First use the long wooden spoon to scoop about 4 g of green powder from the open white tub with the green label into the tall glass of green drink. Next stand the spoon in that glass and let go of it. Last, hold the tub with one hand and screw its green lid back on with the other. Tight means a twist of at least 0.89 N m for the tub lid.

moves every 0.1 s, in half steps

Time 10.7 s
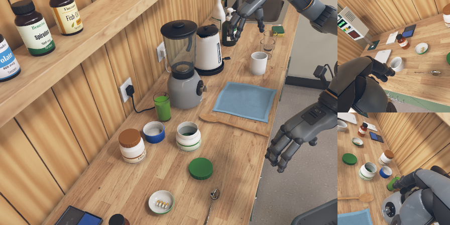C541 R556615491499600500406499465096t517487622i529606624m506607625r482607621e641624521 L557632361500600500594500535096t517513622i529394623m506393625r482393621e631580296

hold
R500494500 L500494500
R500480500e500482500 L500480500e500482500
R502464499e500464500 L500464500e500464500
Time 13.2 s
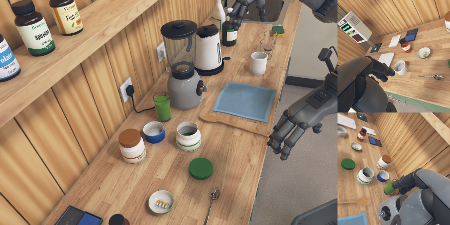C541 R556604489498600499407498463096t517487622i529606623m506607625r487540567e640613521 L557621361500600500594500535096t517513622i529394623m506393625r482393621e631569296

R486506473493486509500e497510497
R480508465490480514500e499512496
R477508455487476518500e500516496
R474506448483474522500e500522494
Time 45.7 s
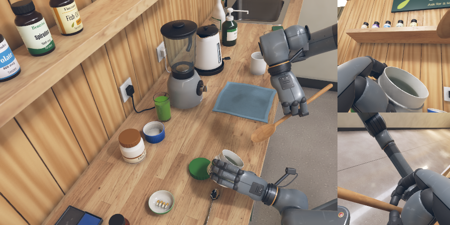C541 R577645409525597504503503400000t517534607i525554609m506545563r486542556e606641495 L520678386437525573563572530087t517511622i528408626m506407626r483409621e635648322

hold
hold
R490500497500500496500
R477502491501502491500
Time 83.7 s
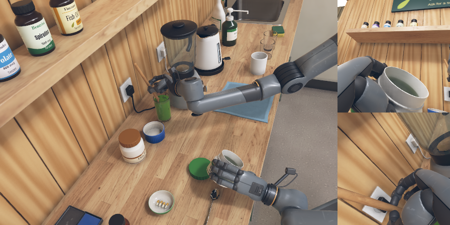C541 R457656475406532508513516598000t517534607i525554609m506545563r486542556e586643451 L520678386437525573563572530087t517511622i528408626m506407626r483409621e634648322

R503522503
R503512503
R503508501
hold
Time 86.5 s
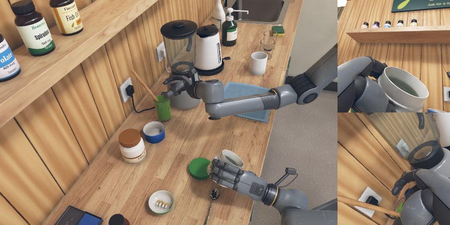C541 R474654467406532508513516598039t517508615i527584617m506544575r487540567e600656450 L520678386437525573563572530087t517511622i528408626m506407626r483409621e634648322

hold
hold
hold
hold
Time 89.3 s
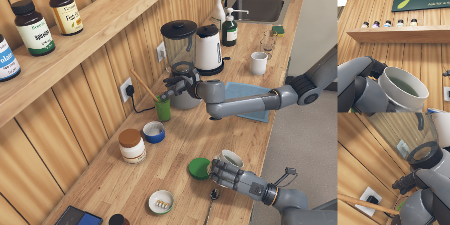C541 R474653466406532507512515598096t517487622i529605624m506607625r487540567e600657450 L520678386437525573564571530087t517511622i528408626m506407626r483409621e635648322

R511494479511486496500e515510516 L511500513507498485500
R516492470515478494500 L514500520510496477500
R519490461520472490500 L516500526513498472500
R523488453524466489500 L518502525515498471500
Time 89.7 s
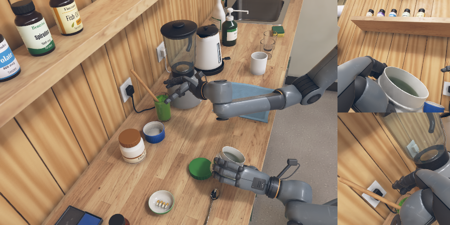C541 R477652459407537496498504600096t517487622i529605624m506607625r487540567e605659453 L523678390440530574574558536087t517511622i528408626m506407626r483409621e639651320

R524488446527462487500 L518502525515496471500
R525488443527460487500 L519502527513498472500
R525486443527460487500 L519502527513498472500
R525486443527460487500e516502537 L518504525513498472500
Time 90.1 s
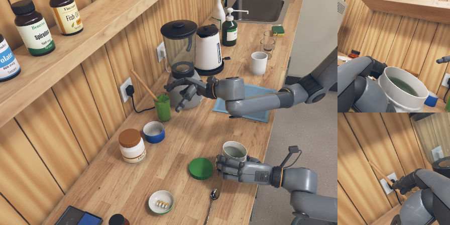C541 R483650446415548479468486594096t517487622i529605624m506607625r487540567e611662458 L527679396446535576583536542087t517511622i528408626m506407626r483409621e647658325

R524488446527460487500 L518506525513498472500
R522488446527460487500 L518510525512498474500
R521494447527460487500 L516520520508498482500
R520500452527460487500 L512530515505498490500
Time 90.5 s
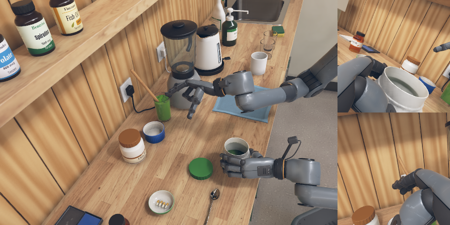C541 R487648435426559467444473578096t517487622i529605624m506607625r487540567e612661466 L531681401452538579587517545087t517511622i528408626m506407626r483409621e656665338

R518510457527460487500e493482548 L509538512
R513518461529460487500 L506536510
R511526468529458487500 L505532507
R511530472527460486500 L501524504
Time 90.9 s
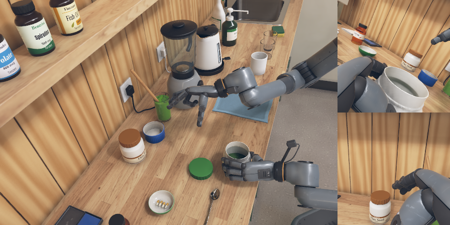C541 R492652424446575462419465547096t517487622i529605624m506607625r487540567e610656476 L533690403452538579588514546087t517511622i528408626m506407626r483409621e654664337

R511532472527460486500 L501514502
R510532470527460487500 L502508499
R511534472527460487500 L502504499
R510532470527460487500
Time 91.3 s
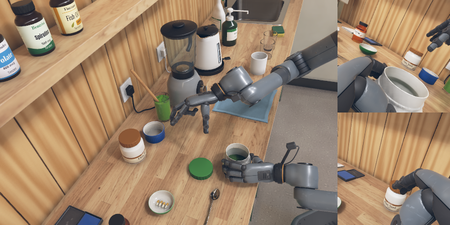C541 R495659418466587465406468513096t517487622i529605624m506607625r487540567e605649483 L533691404452538579588515546087t517511622i528408626m506407626r483409621e653663336

R510534470529460487500e462452523
R510534470529460487500
R510534470527460486500
R509534469527460486500
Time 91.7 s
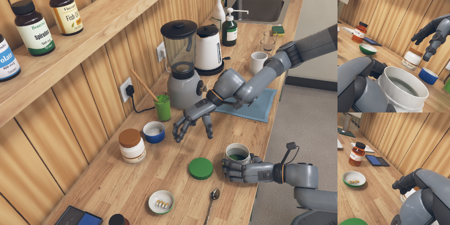C541 R497666413481595476404477482096t517487622i529605624m506607625r487540567e597640486 L533691404452538579588515546087t517510622i528408626m506407626r483409621e653663335

R509532469527460487500
R510530470525462488500
R508526476522468490500
R507522478518476491500
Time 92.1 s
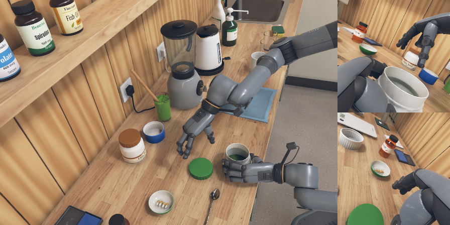C541 R500674406496600493414494450096t517487622i529605624m506607625r487540567e589634482 L533691404452538579588515546087t517510622i528408626m506407626r483409621e653663335

R505514485513484495500
R503508490507490497500
R500504496504494499500
hold
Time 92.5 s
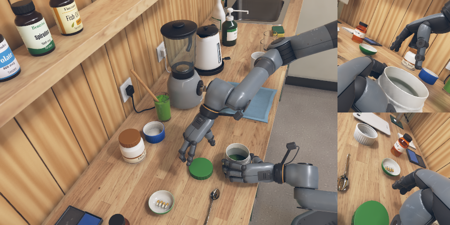C541 R501677404500600500419500442096t517487622i529605624m506607625r487540567e586632479 L533691404452538579588515546086t517510622i528408626m506407626r483409621e653663335

hold
R502512499
R502526499
R504544499497502499500
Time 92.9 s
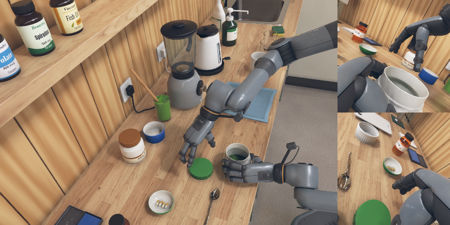C541 R501679403500600500419500442096t517487622i529605624m506607625r487540567e587633479 L533691404452538579588515546086t517510622i528408626m506407626r483409621e653663335

R504558499
R503558497
R501548497
R500538500
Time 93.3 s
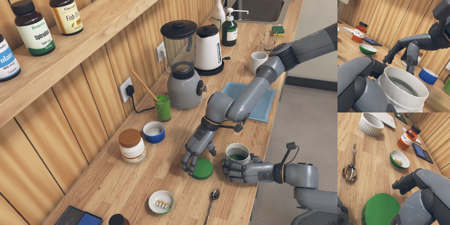C541 R502689403500600499418500442096t517487622i529605624m506607625r487540567e589638477 L533691404452538579588515546087t517510622i528408626m506407626r483409621e653663335

R500534500
R500526500
R500516500
R500508500
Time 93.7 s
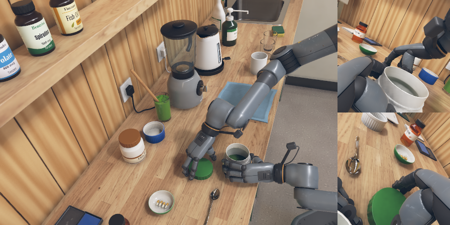C541 R502696403500600499418500442096t517487622i529605624m506607625r487540567e589639476 L533691404452538579588515546087t517510622i528408626m506407626r483409621e653663335

hold
hold
Rt500502501i500497501m500497500
Rt500504501i500495501m500495500
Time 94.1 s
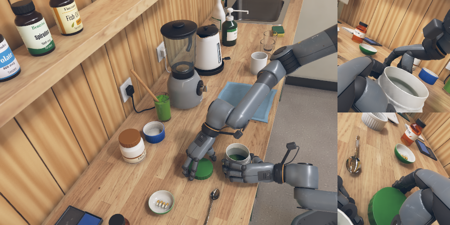C541 R502697403500600499418500442096t517488622i529604624m506606624r487540567e590640475 L533691404452538579588515546086t517510622i528408626m506407626r483409621e653663335

Rm500495500
Rt500504501i500497500m500495500
Rt500508501i500500499m500495500
Rt500503501i501506498m500495500
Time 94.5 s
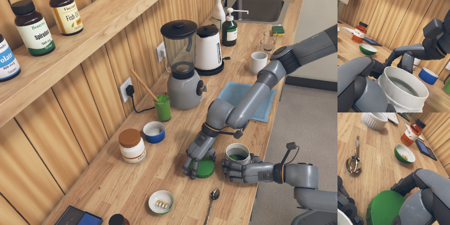C541 R502697403500600499418500442090t517491623i528596627m506600624r487540567e590640475 L533691404452538579588515546086t517510622i528408626m506407626r483409621e653663335

Rm500495500
R500500500m500495500
Rm500495500
Rt500501500m500495500
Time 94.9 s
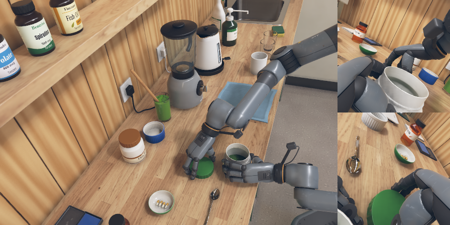C541 R502697403500600499418500442087t517493624i528598626m506594624r487540567e590640476 L533691404452538579588515546086t517510622i528408626m506407626r483409621e653663335

Rt500507502i500501500m500497500
Rt501524503i500493501m500490499r500501498
Rt501540501i499485502m500483498r500500497
Rt501543499i499483502m500478497
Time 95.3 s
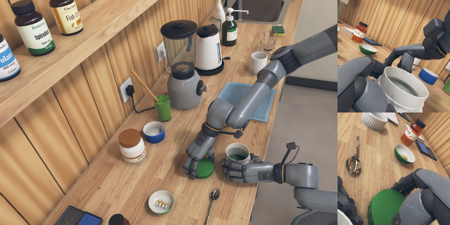C541 R502697403500600499418500442080t517499625i528595626m506595624r487541565e590640476 L533691404452538579588515546086t517510622i528408626m506407626r483409621e653663335

Ri499484502m500475497r500500497
R500494500i499484502r500500497
R500486500r500500497
R500468500t502538498i499483502r500500497
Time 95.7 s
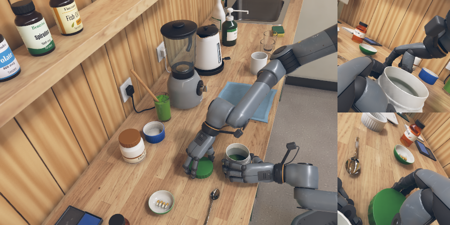C541 R502695403500600499418500442078t516500625i528595626m506595624r487540561e589639476 L533691404452538579588515546086t517510622i528408626m506407626r483409621e653663335

R502450499
R503432501i499483502r500501497
R506418500
R515416501500502500500e492468524
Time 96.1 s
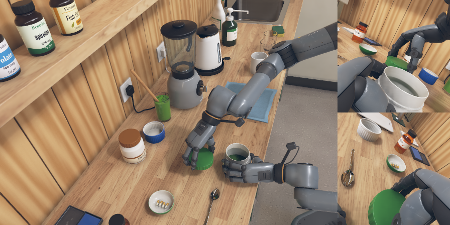C541 R502683403500600499418499442078t516500625i528595627m506595624r487541558e588635479 L533691404452538579588515546086t517510622i528408626m506407626r483409621e653663335

R526426501500506500500t503538498r500501499
R544446503499514498500
R562468504499520498500
R574484504502526499500
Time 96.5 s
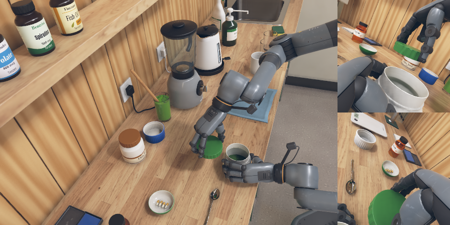C541 R512669404500600499413499450078t516500625i528595627m506595624r487542557e591632486 L533691404452538579588515546087t517510622i528408626m506407626r483409621e653663335

R581496503502530499500
R579500504499528498500
R572500503499526498500
R553500503502520499500
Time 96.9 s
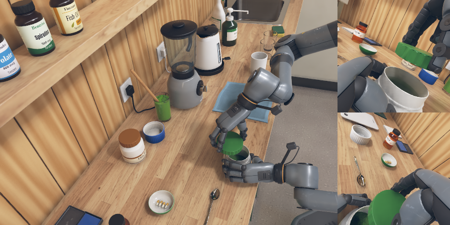C541 R529668405500600499405499470078t516500625i528595627m506595624r487542557e597636490 L533691404452538579588515546086t517510622i528408626m506407626r483409621e653663335

R532502501502512499500
R515502499
R504502499
R500500500499500498500
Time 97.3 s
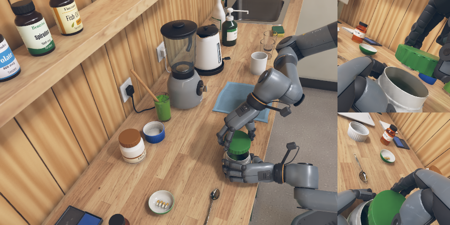C541 R533668405500600500403500475078t516500625i528594627m506595624r487542557e599638490 L533691404452538579588515546086t517510622i528408626m506407626r483409621e653663335

hold
hold
hold
hold
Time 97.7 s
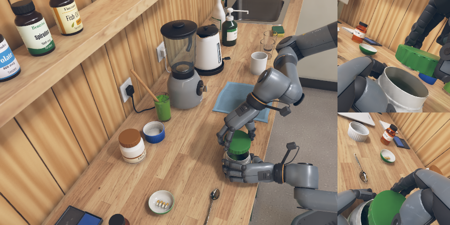C541 R533668405500600499403500475078t516500625i528594627m506595624r487542557e599638490 L533691404452538579588515546086t517510622i528408626m506407626r483409621e653663335

R500504500
hold
hold
hold
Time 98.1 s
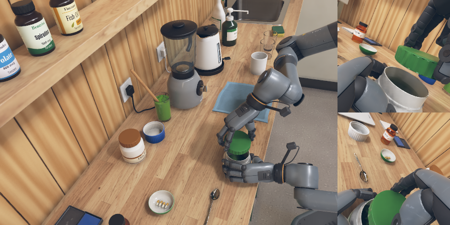C541 R533668405500600499403500475078t516500625i528594627m506595624r487542557e599638490 L533691404452538579588515546086t517510622i528408626m506407626r483409621e653663335

R500506500493496505500
R502512499486490508500
R504518500483486511500
R507520502479484512500
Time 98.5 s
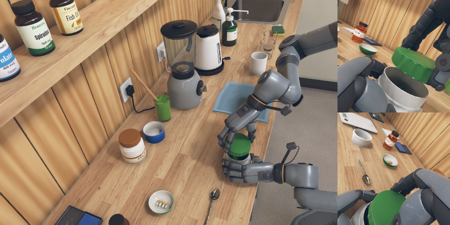C541 R533670404497600493405495471078t516500625i528594627m506595624r487542557e604639494 L533691404452538579588515546087t517510622i528408626m506407626r483409621e653663335

R507520502479484512500
R504520500482488509500
R502520499490494506500
R500520500496498501500
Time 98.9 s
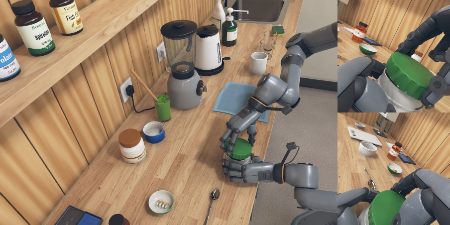C541 R535675404490597478409482463078t516500625i528594627m506595624r487542557e612640499 L533691404452538579588515546086t517510622i528408626m506407626r483409621e653663335

R499514498
R497508499
R495506498500500500500
R492504497t503537499i499485502m500474497r500501499
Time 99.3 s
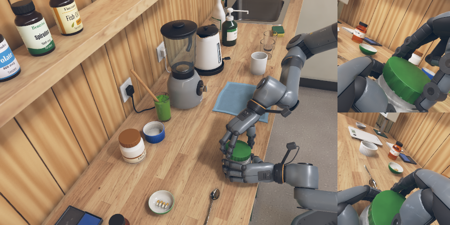C541 R534677404490597478409482462078t516500625i528594627m506595624r487542557e612641498 L533691404452538579588515546086t517510622i528408626m506407626r483409621e653663335

R495504498
R495502498501500497500
R495504498505500490500
R493504498508500482500
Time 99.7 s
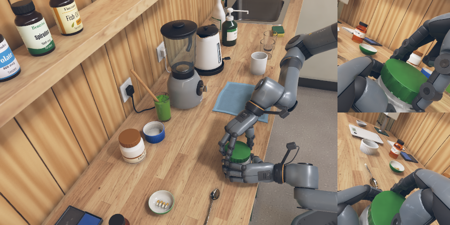C541 R533678404494598479409486462078t517500625i528594627m506594625r486543556e610641497 L533691404452538579588515546086t517510622i528408626m506407626r483409621e653663335

R496508500508500482500e467480493
R497510499507500485500
R500512500
R501514502
